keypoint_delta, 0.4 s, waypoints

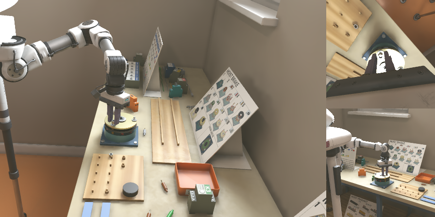R -130 580 1005, 0 100 0, -85 0 52, 21. Base. Camera 684, 5 45 89, 99 -11 0

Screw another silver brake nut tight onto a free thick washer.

R500500501496500522506501476 B500500500
